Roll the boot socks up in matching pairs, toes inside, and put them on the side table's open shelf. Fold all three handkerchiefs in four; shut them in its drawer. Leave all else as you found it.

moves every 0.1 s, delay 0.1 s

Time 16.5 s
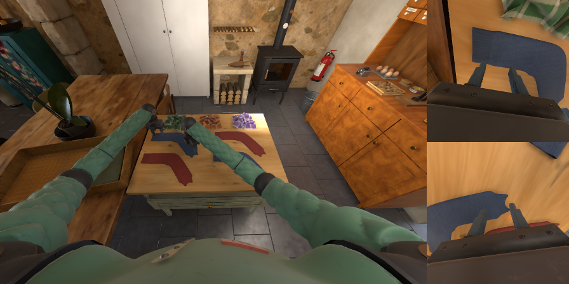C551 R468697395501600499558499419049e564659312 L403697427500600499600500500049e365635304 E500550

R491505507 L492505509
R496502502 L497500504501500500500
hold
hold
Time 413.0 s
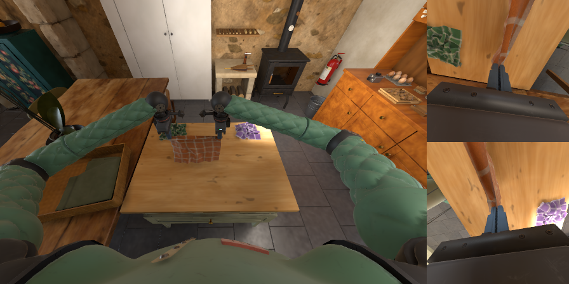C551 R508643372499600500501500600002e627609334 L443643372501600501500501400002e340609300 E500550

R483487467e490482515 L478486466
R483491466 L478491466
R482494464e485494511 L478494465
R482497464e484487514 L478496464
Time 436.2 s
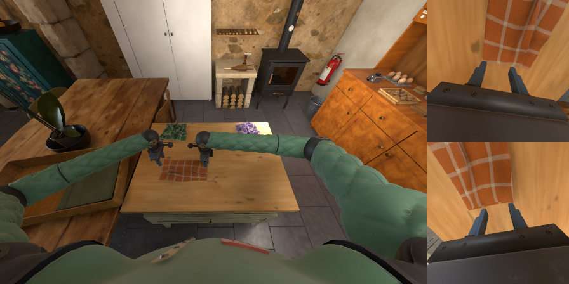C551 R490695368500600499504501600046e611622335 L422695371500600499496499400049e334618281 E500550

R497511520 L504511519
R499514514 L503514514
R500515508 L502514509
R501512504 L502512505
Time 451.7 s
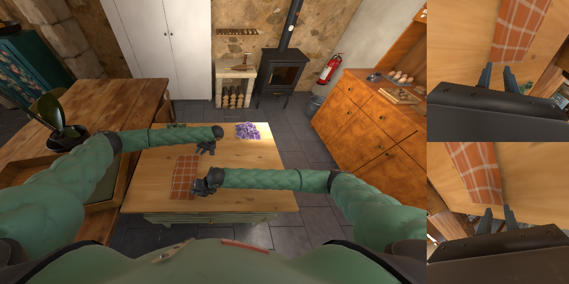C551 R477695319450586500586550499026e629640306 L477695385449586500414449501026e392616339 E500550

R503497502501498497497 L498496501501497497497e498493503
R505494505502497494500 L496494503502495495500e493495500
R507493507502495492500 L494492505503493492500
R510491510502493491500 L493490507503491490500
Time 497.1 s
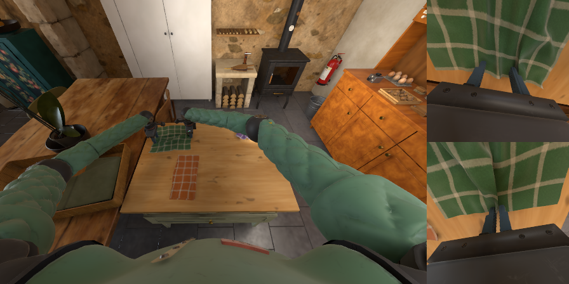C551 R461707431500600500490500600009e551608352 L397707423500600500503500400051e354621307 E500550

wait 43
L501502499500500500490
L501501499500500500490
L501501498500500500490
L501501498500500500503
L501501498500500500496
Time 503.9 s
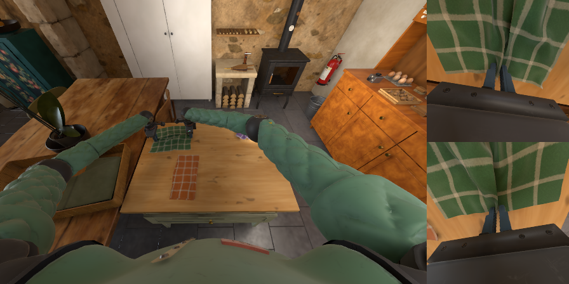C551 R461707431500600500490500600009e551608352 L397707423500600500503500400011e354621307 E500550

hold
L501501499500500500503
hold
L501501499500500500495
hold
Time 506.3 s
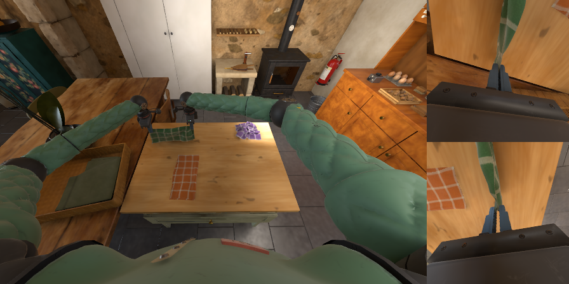C551 R467673420500600500490500599009e575592358 L402674413499600500511500401002e343610301 E500550

R517487472500509500500 L521487491499509500500
R518493468499510500500e520502496 L524492492499511500500
R519497467499512500500 L525496493500512500500
R519498465500513500500 L526498493500513500500
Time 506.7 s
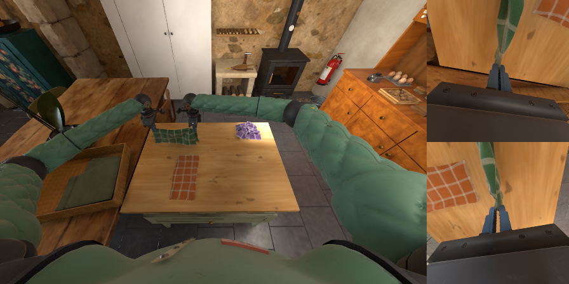C551 R474669408500600500504500600009e587592356 L411670410500600500496500400002e343610302 E500550

R519498465500513500500 L525498493500513500500
R519498463499513500500 L527497493500513499500
R519498465499512500500e520507492 L527497493500513499500
R519499465499513500500e520506492 L526498493500513500500
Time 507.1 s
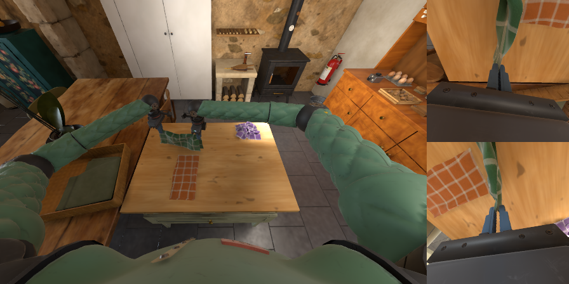C551 R482669393500600500523500597009e599594353 L421670407500600500477500403002e345611305 E500550

R519499465499513500500 L526498493500513500500
R519498464500513500500 L526498493500513500500
R519498465500513500500 L526497493500513500500e513501514
R518498465499512500500 L526497493500513500500
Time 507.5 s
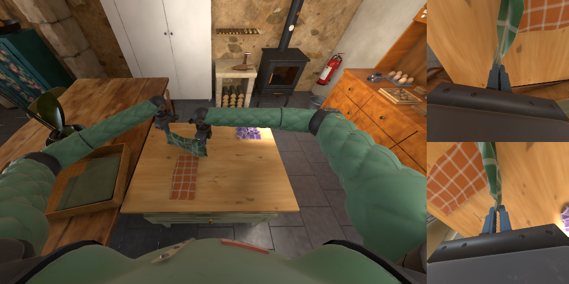C551 R489668378500600501541500591009e610596348 L432669405500600500459500409002e349612308 E500550

R517498466499513500500 L526497493500513500500
R514499466500514500500 L526498492500513500500
R509499467500514500500e509508492 L526499491500514500500
R504499468500515500500 L526499490500516500500
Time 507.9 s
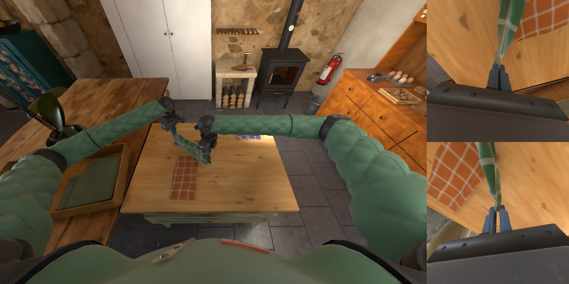C551 R495668364500600500559500581009e618600343 L443669402500600500442500419002e352612313 E500550

R499499469500516500500 L525498490500516500500
R495499469499517500500 L526498489500517500500
R492499470499517500500 L526498488500517500500
R491499470500517500500 L526499488500517500500
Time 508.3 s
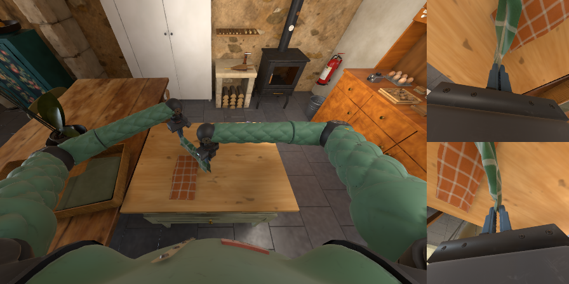C551 R494668351500600500577500564009e619605340 L454669398500600500423500436002e356613316 E500550

R491499471500517500500 L526500488500517500500
R491500471500517500500e490515497 L526499488500517500500
R491500470500517500500 L526499488500518500500
R491499470500517500500 L526499488500518500500
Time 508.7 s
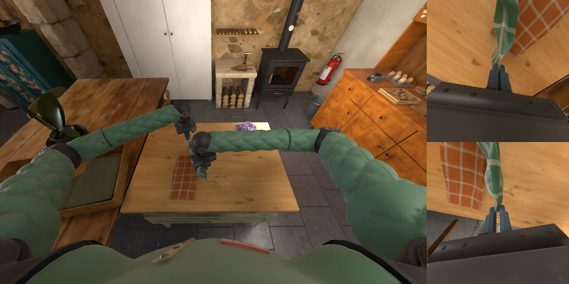C551 R489669339500600500591500542009e616612338 L464670393500600500410500457002e360614320 E500550

R491499471499517500500 L526498488500517500500
R492500470500517500500 L526499488500517500500
R492499471500517500500 L525499488500517500500
R492499474500515500500 L523499489500516500500
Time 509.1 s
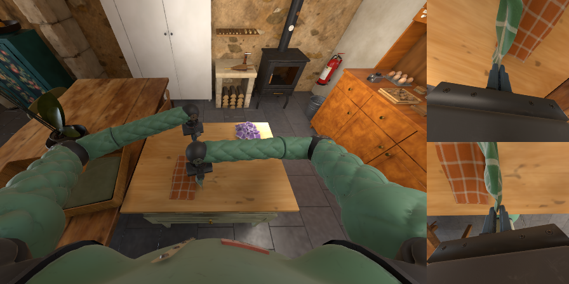C551 R485669325500600500599500515009e609623335 L476670388500600500401500485002e367615325 E500550

R493499478500513500500e490513495 L519499491500513500500
R495499484500509500500e494508497 L514499493500509500500
R498499490500505500500e497505498 L509499495500506500500
R500500495500503500500e500502499 L505498498
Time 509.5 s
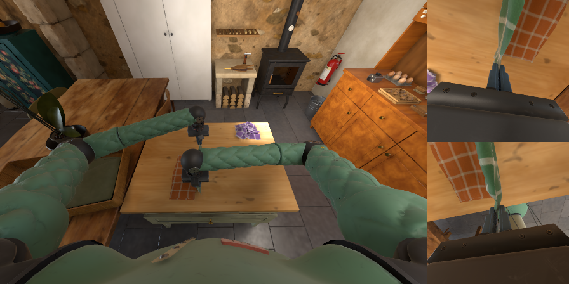C551 R482669319500600500600500500009e606627333 L482670385500600500400500500002e370615327 E500550

L502498499
hold
hold
hold
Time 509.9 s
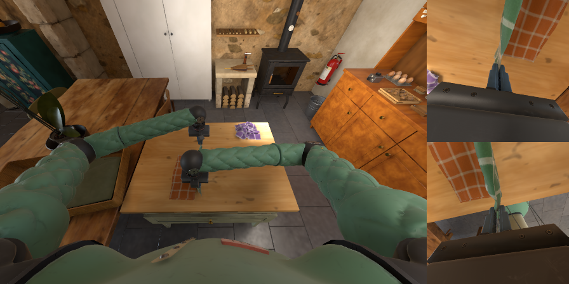C551 R482669319500600500600500499009e606627333 L483670385500600500400500501002e370615328 E500550

hold
hold
hold
hold
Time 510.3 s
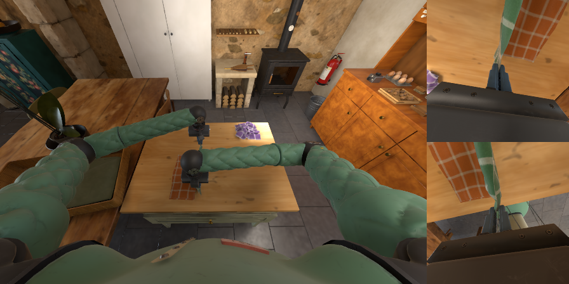C551 R482669319500600500600500499009e606627333 L483670385500600500400500501002e370615328 E500550

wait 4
R501501498500500501500 L502501499500500501500
R503504498500500502500 L503504500500500502500
R506509497500500504500 L507508500500500504500
R509514497500499506500 L510511500500500506500
R513517498500499508500 L514514500500500508500
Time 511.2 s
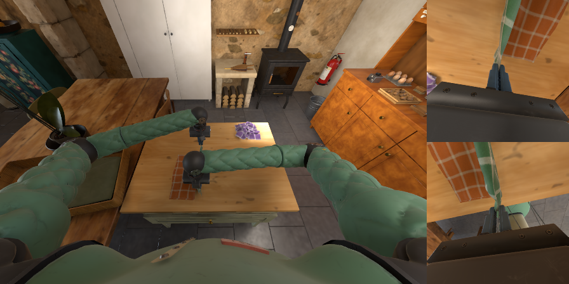C551 R483671318497600500600503499008e609628331 L484672385497600500400497500002e373615329 E500550

R516517498500500509500 L516516500501500509500
R518516498501500509500 L518516499501501509500
R518516498501500509500 L518515499500501509500
R519516499500500508500 L519515499500500509500
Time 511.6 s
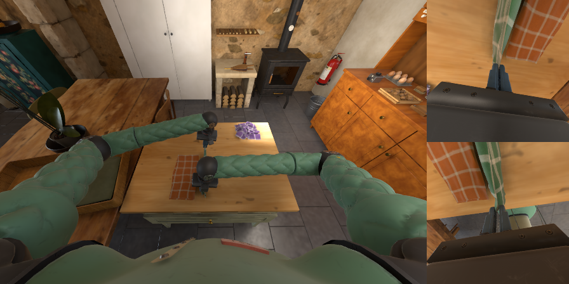C551 R489679318485599500599515500008e622631321 L490679385485599500401485501002e383618334 E500550

R520516499500500508500e535495476 L520515499500500508500
R520515499500500508500e534493477 L519515499501500507500
R520515498500500507500e532493476 L520514500501500507500
R519514499500500507500e529493477 L519514499500500507500
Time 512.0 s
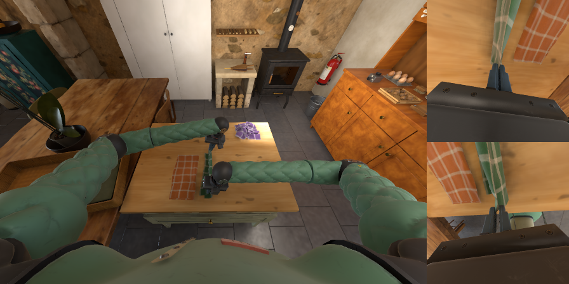C551 R497687318473596500596527500008e637629310 L498687386473596500404473501002e396620339 E500550

R520514499500500507500e528492477 L520514499500500507500
R520515499500500506500e526492478 L520515499500500506500
R520514499500500505500e524491480 L520513499501500505500
R520515499500500505500e522490481 L520513499501500505500
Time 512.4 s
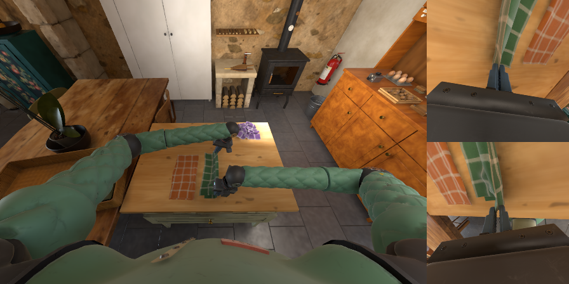C551 R507694318462593500593538500004e651626297 L508694386462593500407462501002e413623342 E500550

R520514499500500504495e520490483 L520513499500500504500
R521514499500500504500e519490484 L522513499500500503500
R521513499500500503500e518490485 L521514498500500503500
R519512499500501502500e514490488 L518512499500501503500
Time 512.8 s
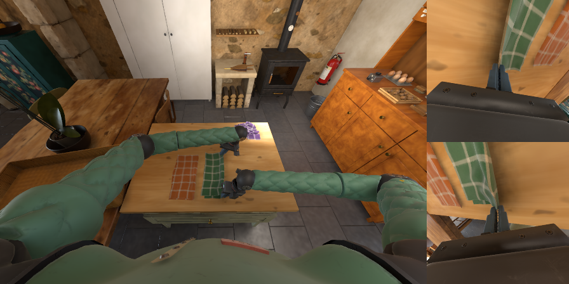C551 R516701318456590500590544500002e660622290 L517701386457590500410457501002e425626343 E500550

R516510499500500502500 L516509499
R511507499500500501500 L511506499501500500500
R506503498 L506503499
R502501498 L502500499
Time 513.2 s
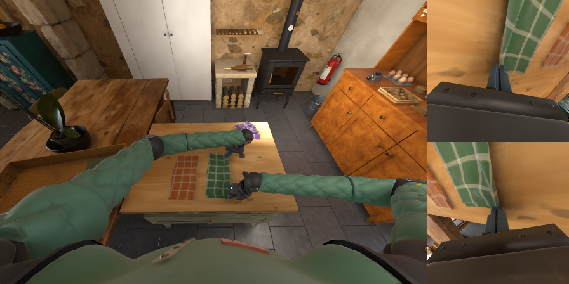C551 R522705318454589500589546499002e663620286 L522705386455589500411455501002e431627343 E500550

hold
R500499499
L500499499
hold
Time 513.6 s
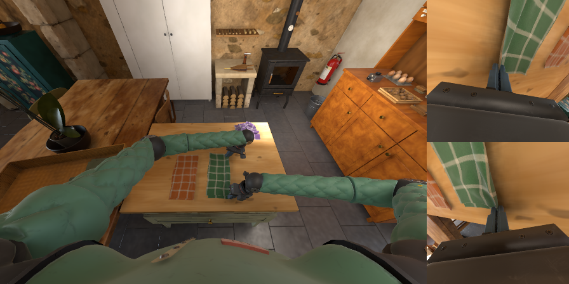C551 R523705318455589500589545499002e663619286 L523705386455589500411455501002e432627343 E500550

hold
R498499499 L498498499
R497499499 L497499499
hold
